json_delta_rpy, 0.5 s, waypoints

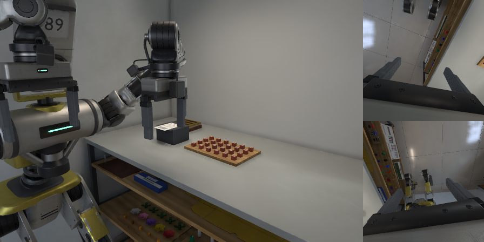R 314 -134 266, 0 0 -100, 0 -100 0, 110. L 425 93 231, 0 0 -100, 0 100 0, 110. Base. Camera 795 -347 396, -57 78 -25, 81 59 0

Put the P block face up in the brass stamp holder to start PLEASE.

{"right": {"position": {"x": 0.2, "y": -0.2, "z": -0.1}}, "left": {"position": {"x": 0.2, "y": -0.3, "z": -0.2}, "rotation": {"roll": 0.1, "pitch": 0.1, "yaw": 0.0}}, "base": {"forward": 0.0, "left": 0.0, "turn_left": 9.8}}
